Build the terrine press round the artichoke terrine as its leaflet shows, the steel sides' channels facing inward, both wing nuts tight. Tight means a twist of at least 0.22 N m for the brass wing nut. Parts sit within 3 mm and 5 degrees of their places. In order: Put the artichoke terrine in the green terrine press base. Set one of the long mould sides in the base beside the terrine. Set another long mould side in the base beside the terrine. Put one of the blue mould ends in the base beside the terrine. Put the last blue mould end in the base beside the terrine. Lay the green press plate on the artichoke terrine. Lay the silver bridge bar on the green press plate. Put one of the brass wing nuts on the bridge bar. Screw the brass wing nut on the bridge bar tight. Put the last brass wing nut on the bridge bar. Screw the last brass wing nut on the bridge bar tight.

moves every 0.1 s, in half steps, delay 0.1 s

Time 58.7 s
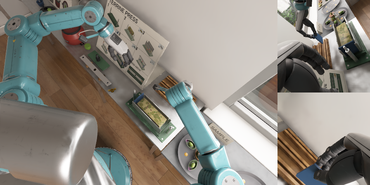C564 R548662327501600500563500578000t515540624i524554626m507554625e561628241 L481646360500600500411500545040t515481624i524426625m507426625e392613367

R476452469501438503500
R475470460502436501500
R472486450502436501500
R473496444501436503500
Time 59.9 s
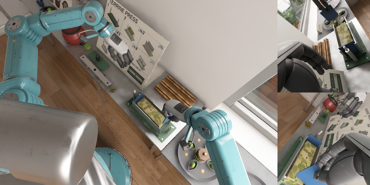C564 R532652297498600504439496579000t515540624i524554625m507554625e568630214 L481646360500600500411500545040t515481624i524426625m507426625e392613367

R496524494
R499510497498498499500
hold
hold
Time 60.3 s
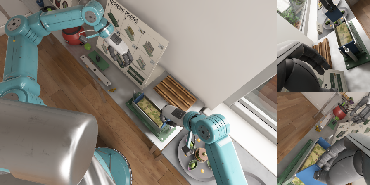C564 R531656295497600503432496573000t515540624i524554625m507554625e568632213 L481646360500600500411500545040t515481624i524426625m507426625e392613367

R500500500502500501500
R500502500507498498500
R498506499510496495500
R498508499511496494500
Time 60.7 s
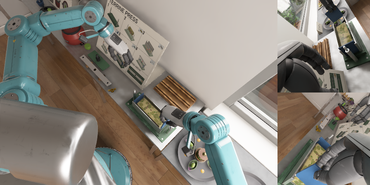C564 R531656295498600506431495572000t515540624i524554625m507554625e568632211 L481646360500600500411500545040t515481624i524426625m507426625e392613367

R500510500509498495500
R500510500505498498500
R500512500
R500512500
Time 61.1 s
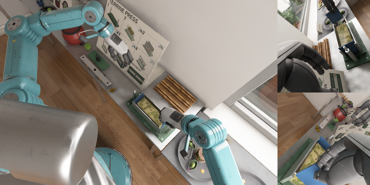C564 R530659295501599511430493571000t515540624i524554625m507554625e568634210 L481646360500600500411500545040t515481624i524426625m507426625e392613367

R501512498
R501510498
R500510500
R499510502
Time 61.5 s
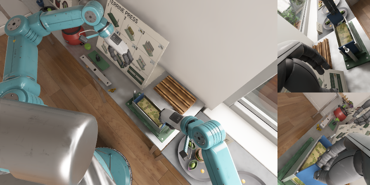C564 R531661295501599511430493571000t515540624i524554625m507554625e568635209 L481646360500600500411500545040t515481624i524426625m507426625e392613367

R500510500
R500510500
R500510500
R500512500
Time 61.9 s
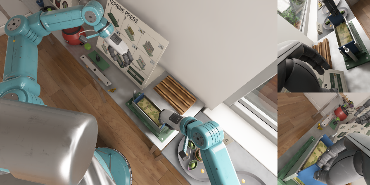C564 R531663295501599511430493571000t515540624i524554625m507554625e567636209 L481646360500600500411500545040t515481624i524426625m507426625e392613367

R500512500
R500510500
R500510500
R500510500
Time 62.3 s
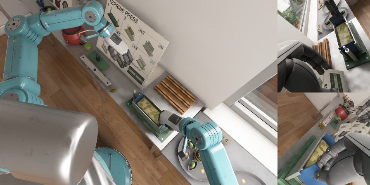C564 R531665295501599511430493571000t515540624i524554625m507554625e567637208 L481646360500600500411500545040t515481624i524426625m507426625e392613367

R500510500
R500510500
R500512500
R500512500
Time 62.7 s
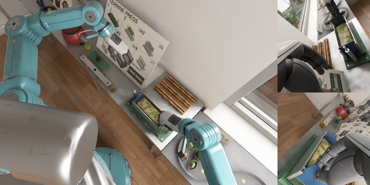C564 R531668295501599511430493571000t515540624i524554625m507554625e567638208 L481646360500600500411500545040t515481624i524426625m507426625e392613367

R500510500
R500510500
R500510500
R500512500
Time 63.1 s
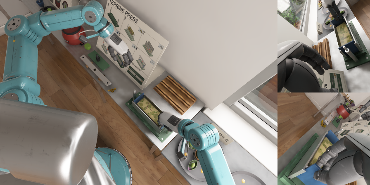C564 R531670295501599511430493571000t515540624i524554625m507554625e567639208 L481646360500600500411500545040t515481624i524426625m507426625e392613367

R500512500
R500510500
R500508500
R500506500
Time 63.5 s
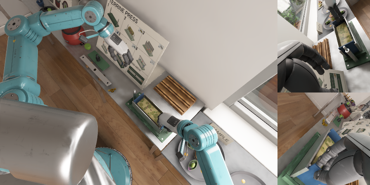C564 R531673295501599511430493571000t515540624i524554625m507554625e566641207 L481646360500600500411500545040t515481624i524426625m507426625e392613367

hold
hold
Rt502509497i499495498m499495497
Rt501503499i500498499m500498499
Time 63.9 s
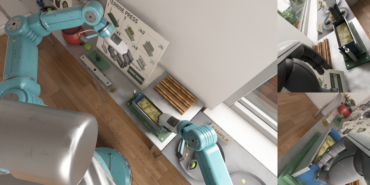C564 R531673295501599511430493571000t515540624i524554625m507554625e566641207 L481646360500600500411500545040t515481624i524426625m507426625e392613367

Rt500499500i500501500m500501500
Rt500499500i500501500m500501500
Rt500498500i500502500m500502500
Rt500498500i500502500m500503500
Rt500494500i500506500m500506500
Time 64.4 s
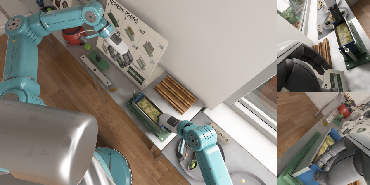C564 R531673295501599511430493571005t515537624i524557626m506557625e566641207 L481646360500600500411500545040t515481624i524426625m507426625e392613367

Rt500495500m500506500
hold
Rt500497500
R500496500 L499500502t501498500i500502500m500502500
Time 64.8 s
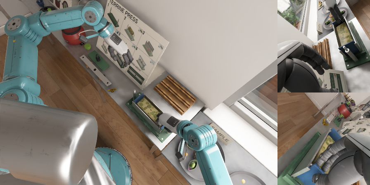C564 R530673295501599511430493571014t516533624i524562626m506562625e566641207 L481646360500600500411500545040t515481624i524426625m507426625e392613367

R500474500 L485506516t501497500i500501500
R503446499t499497501 L468514532t500498500i500501500
R506418496500502500500t499499501 L447522552t500497500i500501500m500502499
R517406485501504503500e511452494 L433526566t500493499i500504500m500504499e450508485
